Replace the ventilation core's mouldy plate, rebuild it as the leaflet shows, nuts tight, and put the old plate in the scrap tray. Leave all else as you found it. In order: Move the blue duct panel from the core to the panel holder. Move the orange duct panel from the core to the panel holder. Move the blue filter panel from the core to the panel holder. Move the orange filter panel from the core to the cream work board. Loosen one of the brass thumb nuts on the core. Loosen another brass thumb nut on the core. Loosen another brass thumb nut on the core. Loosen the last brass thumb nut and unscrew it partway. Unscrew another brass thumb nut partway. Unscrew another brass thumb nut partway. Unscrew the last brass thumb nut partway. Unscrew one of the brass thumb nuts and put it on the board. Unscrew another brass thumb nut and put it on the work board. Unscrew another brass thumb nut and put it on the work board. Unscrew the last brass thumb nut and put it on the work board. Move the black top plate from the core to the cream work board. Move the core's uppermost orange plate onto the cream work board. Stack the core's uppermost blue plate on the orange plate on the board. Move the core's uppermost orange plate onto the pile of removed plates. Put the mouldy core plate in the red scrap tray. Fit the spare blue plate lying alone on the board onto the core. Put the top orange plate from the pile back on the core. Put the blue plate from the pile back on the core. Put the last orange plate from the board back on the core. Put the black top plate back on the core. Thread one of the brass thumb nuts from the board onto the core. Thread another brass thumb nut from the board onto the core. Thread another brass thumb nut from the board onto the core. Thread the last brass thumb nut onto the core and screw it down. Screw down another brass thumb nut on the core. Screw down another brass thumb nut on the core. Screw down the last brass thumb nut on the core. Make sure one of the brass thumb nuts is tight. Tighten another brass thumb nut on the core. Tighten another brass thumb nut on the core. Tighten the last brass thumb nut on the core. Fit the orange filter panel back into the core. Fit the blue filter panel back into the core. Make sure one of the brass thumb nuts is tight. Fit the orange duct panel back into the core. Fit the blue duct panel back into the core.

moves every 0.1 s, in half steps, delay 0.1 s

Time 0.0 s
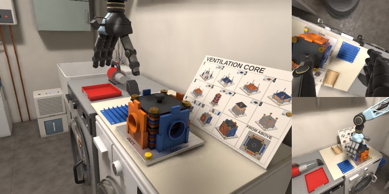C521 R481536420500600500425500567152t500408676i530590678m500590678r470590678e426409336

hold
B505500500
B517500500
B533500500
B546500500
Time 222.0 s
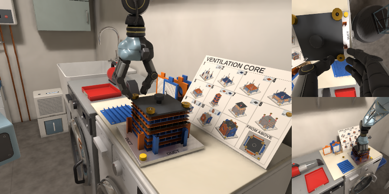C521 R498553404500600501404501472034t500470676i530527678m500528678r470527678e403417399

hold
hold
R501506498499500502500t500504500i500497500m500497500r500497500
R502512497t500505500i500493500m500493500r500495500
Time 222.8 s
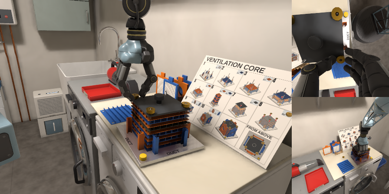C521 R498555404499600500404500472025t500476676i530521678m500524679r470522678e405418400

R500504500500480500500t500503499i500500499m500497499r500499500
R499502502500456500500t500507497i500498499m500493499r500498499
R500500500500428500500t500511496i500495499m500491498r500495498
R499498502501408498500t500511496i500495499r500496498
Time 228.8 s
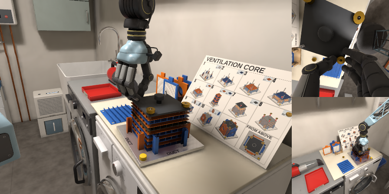C521 R498556404500600500425499434025t500477676i530516677m500525679r470516677e444404344

Rt500494499i500508500m500505499r500508500
Rt500493499i500510500m500505499r500510500
Rt500495500m500502500r500508501
Ri500505501m500499500r500505501
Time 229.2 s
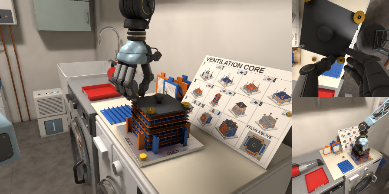C521 R498556404499600500425499434035t500472675i530524677m500530678r470524677e445404344

Rm500498500e507500492
hold
R501504498e510502490
R500506500e513504489
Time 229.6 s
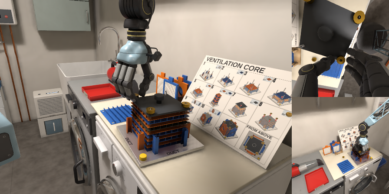C521 R498556404499600500425499434035t500470676i530527678m500528678r470527678e445404343

R501506498e512504491
R500500500e499500502
hold
R500500500
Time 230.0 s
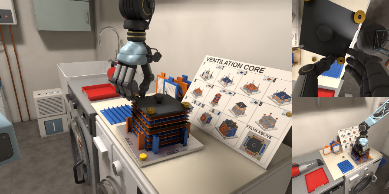C521 R498557404500600500425500434034t500470676i530527678m500528678r470527678e447405342

hold
hold
hold
Rt500502500i500498500m500497500r500498500
Rt500505500i500495500m500494500r500495500
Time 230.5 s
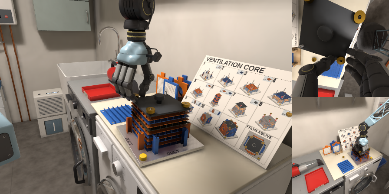C521 R498557404500600500425499434034t500470676i530527678m500528678r470527678e447405342

Rt500505500i500495500
Rt500505500i500495500m500494500r500495500
Rt500505500i500495500m500499500r500495500
Rt500505500i500495500m500499499r500495500
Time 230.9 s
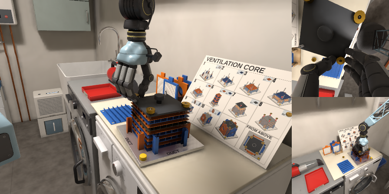C521 R498557404500600500425499434024t500475676i530522678m500523679r470522678e447405342

Rt500502499i500499499m500497499r500500499
Rt500505498i500498499m500493498r500499499
Rt500509496i500497498m500491497r500497498
Rt500510496
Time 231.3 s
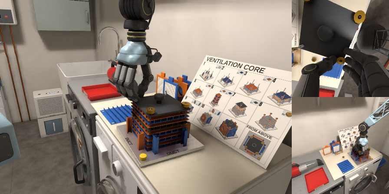C521 R498557404500600500425499434022t500478676i530518677m500523678r470519677e447405342

Ri500496499m500490497r500496499
Rr500498500
hold
Rm500489497
hold
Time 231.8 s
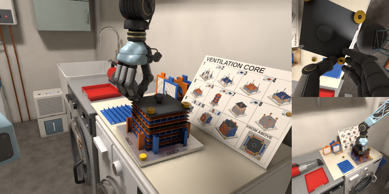C521 R498557404499600500425499434021t500479675i530514676m500524679r470515676e447405342

hold
hold
R500496500
R500492500e499498490
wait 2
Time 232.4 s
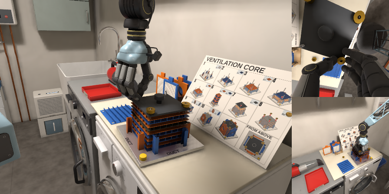C521 R498556404500600500425499434021t500480675i530514676m500524679r470515676e447404341

R500500500
hold
R500496500
R500484500
